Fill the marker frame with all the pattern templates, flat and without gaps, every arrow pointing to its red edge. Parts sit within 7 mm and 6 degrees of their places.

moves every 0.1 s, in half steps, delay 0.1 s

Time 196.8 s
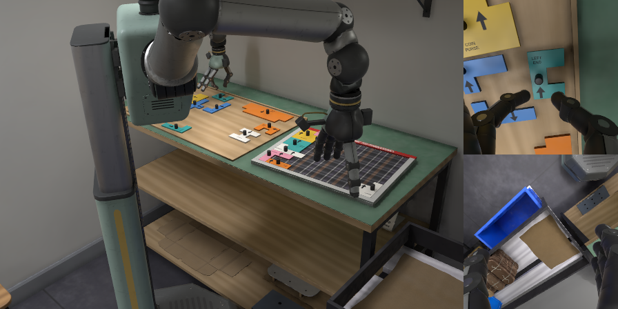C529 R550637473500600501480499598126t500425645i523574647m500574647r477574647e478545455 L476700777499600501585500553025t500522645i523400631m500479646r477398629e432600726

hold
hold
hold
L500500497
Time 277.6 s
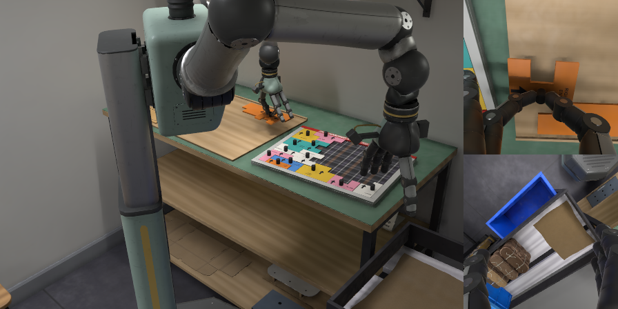C529 R571636454501600500480500598126t500425645i523574647m500574647r477574647e501544435 L528698693500600499433500574007t500513644i523415643m500489646r477413641e461599705

L556498408499554499500
L562498397499562499500
L566498390497566500500
L565498391497566500500
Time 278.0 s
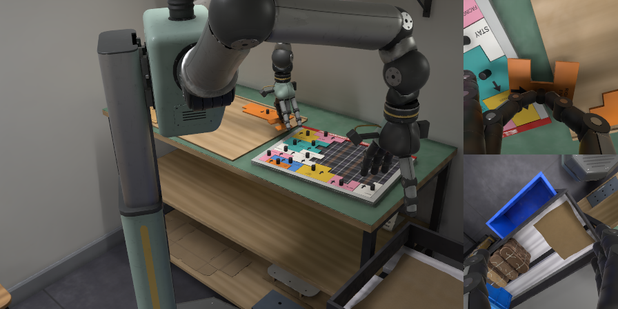C529 R572636453501600500480500598126t500425645i523574647m500574647r477574647e500545435 L540697674500600499467501594007t500513644i523415643m500489646r477413641e478598703

L565498394499564499500
L565498394499564499500e610498445
L559498400499562501500e603494437
L557498407497558500500
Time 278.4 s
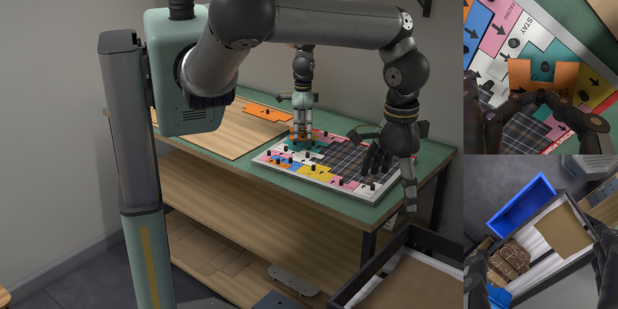C529 R572636453500600500480500598126t500425645i523574647m500574647r477574647e500545435 L555698650499600498516503599007t500513644i523415642m500489646r477413641e502599693

L551498418499550499500
L541498433499540499500
L532500447500532500500
L524502458500526500500
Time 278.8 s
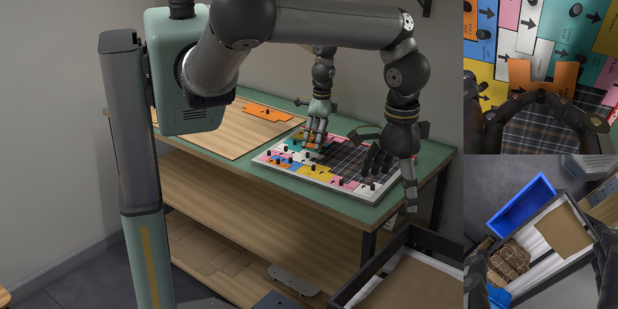C529 R572636453500600500480500598126t500425645i523574647m500574647r477574647e500544434 L567697632497600497552504585007t500513644i523415642m500489646r477413641e519599680

L515510475499518499500
L509520486499510499500
L503526494
L500528500500502500500
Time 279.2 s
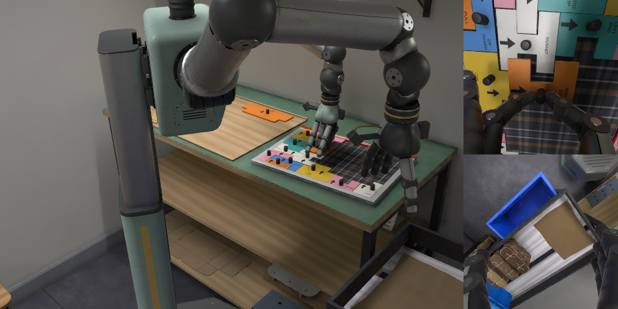C529 R572636453501600500480500598126t500425645i523574647m500574647r477574647e500544434 L571700625496600497564504577007t500513644i523415642m500489646r477413641e525600674

L497526500
L497522500
L499512501
L497502503
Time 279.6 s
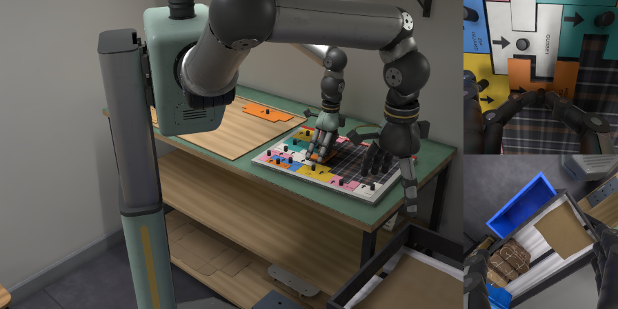C529 R572636453501600500480500598126t500425645i523574647m500574647r477574647e500544434 L571706625496600498565504576007t500513644i523415642m500489646r477413641e526603672

hold
hold
hold
hold
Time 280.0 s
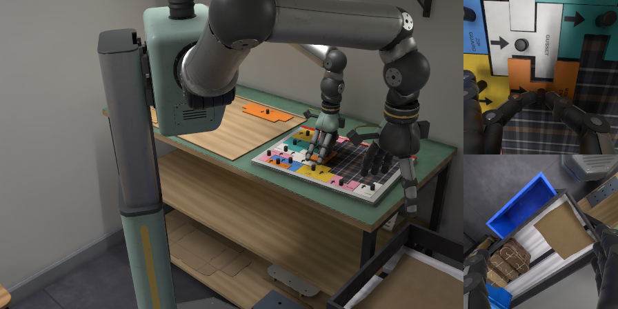C529 R572636453500600500480500598126t500425645i523574647m500574647r477574647e500544434 L571706625496600498565504576007t500513644i523415642m500489646r477413641e526604672

hold
L497498503
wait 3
L500500503
L501502504500500503500
L498504504
hold
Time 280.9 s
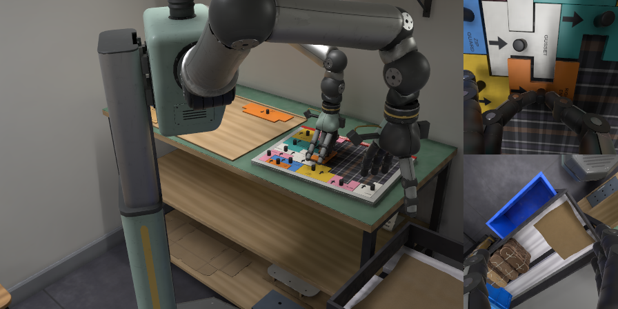C529 R572636453501600500480500598126t500425645i523574647m500574647r477574647e500544434 L572707625495600498565505576007t500513644i523414642m500489646r477413641e526604672

L499502501
L499504501
L499506501
L497506500
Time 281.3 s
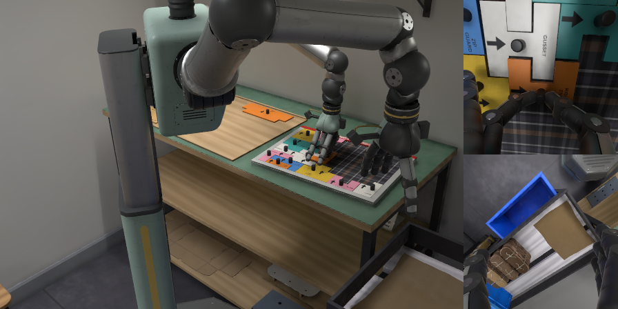C529 R572636453501600500480500598126t500425645i523574647m500574647r477574647e500544434 L572708625495600498565505576007t500513644i523414642m500489646r477413641e526604672

L496504501
L494502503e501496499
L496502501
L497502500
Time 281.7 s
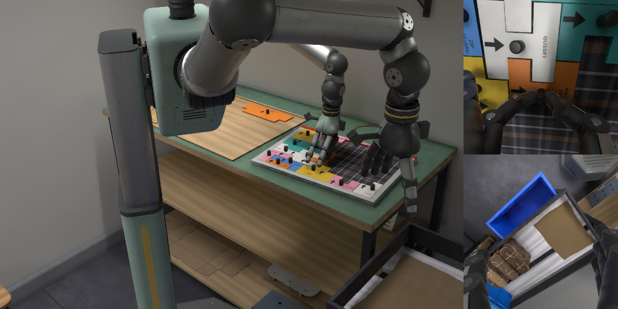C529 R572636453500600500480500598126t500425645i523574647m500574647r477574647e500544434 L571709626495600498565505576007t500513644i523414642m500489646r477413641e526604671

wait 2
Lt500484493m500526487
Lt500495498i500499500m500509497
Lt500501500m500500501
Lm500499500
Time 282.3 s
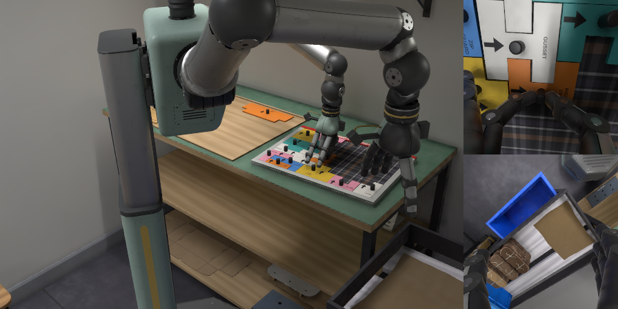C529 R572636453501600500480500598126t500425645i523574647m500574647r477574647e500544434 L571709625495600498565505576009t500514644i523414642m500488647r477413641e526604671

Lt500501500
Lm500500499
Lt500503500i500499500m500497499r500499499
Lt500507500i500494496m500493499r500494496
Lt500508500i500490493m500492500r500491494
Lt500505500i500490493m500495500r500488491
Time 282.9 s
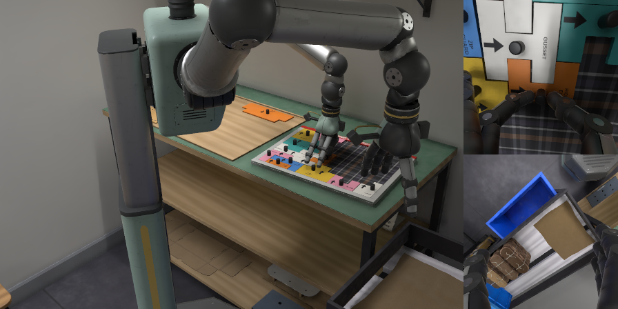C529 R572636453500600500480500598126t500425645i523574647m500574647r477574647e500544434 L571710625495600498565505576016t500518645i523412641m500484646r477412641e526604671

L499494501t500502500i500493495r500490492
L499472501i500496497r500493494
L496450504i500496497r500496497
L487456512500496500500i500496496r500497497
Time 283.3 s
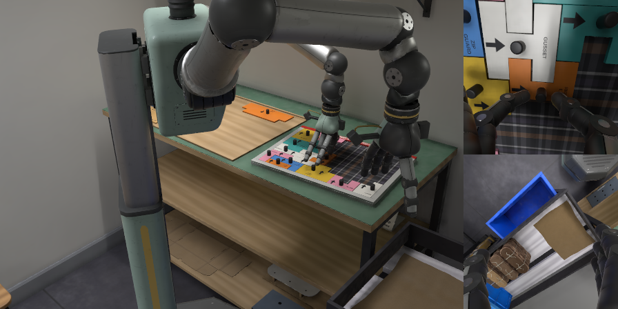C529 R572636453500600500480500598126t500425645i523574647m500574647r477574647e500544434 L571707625495600498565505576026t500522645i523404635m500479646r477401632e526603672

L477474525500490500500i500496496
L458488546500482500500i500496496
L442496564500474500500i500498498
L426500582500466500500r500499499
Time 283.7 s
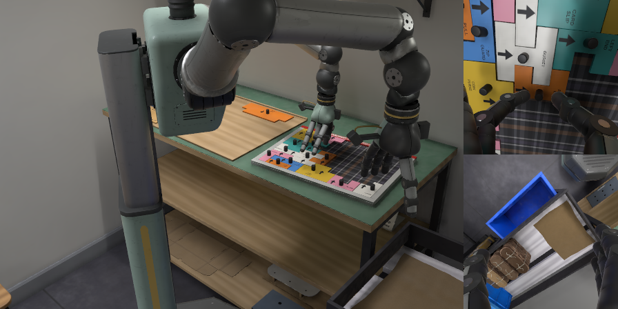C529 R572636453500600500480500598126t500425645i523574647m500574647r477574647e500544434 L566701631495600498559505581026t500523645i523403634m500479646r477398630e520600679

L416498591500460500500e405492574
L410498594500460500500i500496497
L411498596501460499500
L411500596501458499500
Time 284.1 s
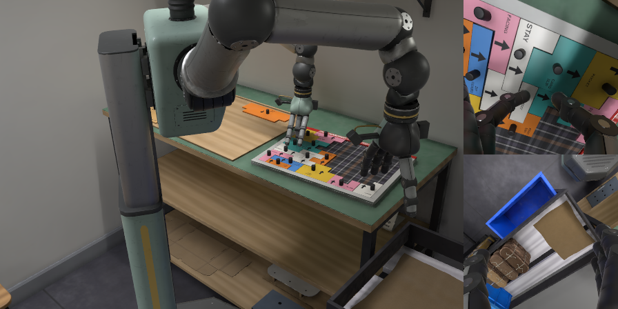C529 R572636453500600500480500598126t500425645i523574647m500574647r477574647e500545435 L549701650497600497534504594026t500523645i523405635m500479646r477398629e500599695

L411500596500458500500i500496496
L411500596500460500500i500496496
L413500594500460500500
L413498597501458501500
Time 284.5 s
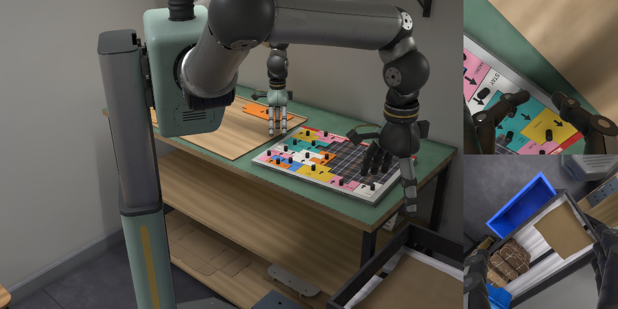C529 R572636453501600500480500598126t500425645i523574647m500574647r477574647e500545435 L530701671499600496503504600026t500523645i523401633m500479646r477398629e471599704

L414498596503460500500
L414500596503460500500
L416500594501460501500
L414498596501460501500
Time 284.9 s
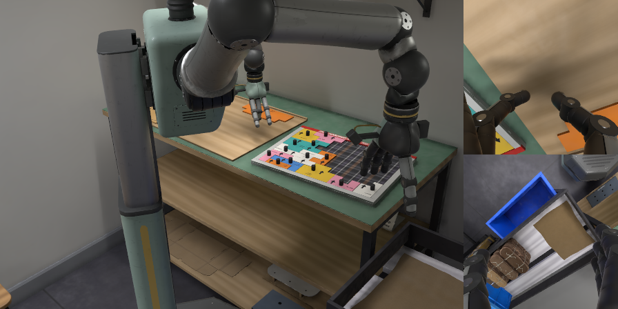C529 R571636453501600500480500598126t500425645i523574647m500574647r477574647e500545435 L511701692500600497472503596026t500523645i523401633m500479646r477398629e445598705

L414498596503458500500
Re503500500 L413500594503460500500e428500477
L413500594501460501500e443504477
L413500597501458501500e455502482
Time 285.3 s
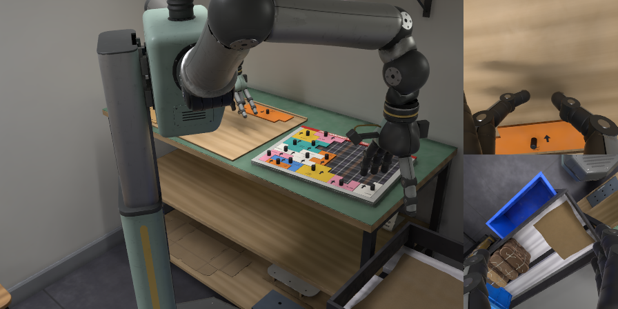C529 R572636454501600500480500598126t500425645i523574647m500574647r477574647e501545435 L492701713500600498444502583026t500523645i523401633m500479646r477398629e427597700

L414500596503460500500e465498484
L411500596503460500500e472496485
L414498596503460500500e487498495
L411500596501460501500e500502500
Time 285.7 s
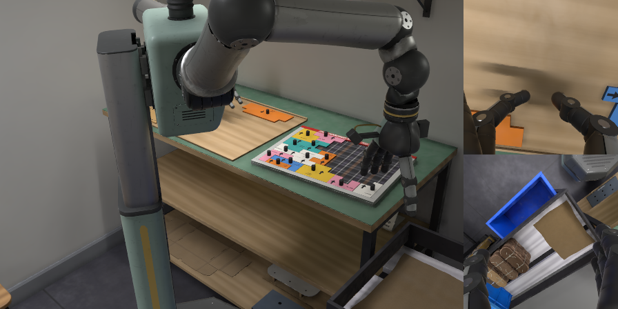C529 R572635454501600500480500598126t500425645i523574647m500574647r477574647e501544435 L473701734501600499421501561026t500523645i523401633m500479646r477398629e419597696

L414498593501460501500e511504506
L422498583503464503500
L435502571503470503500
L452510548501478501500
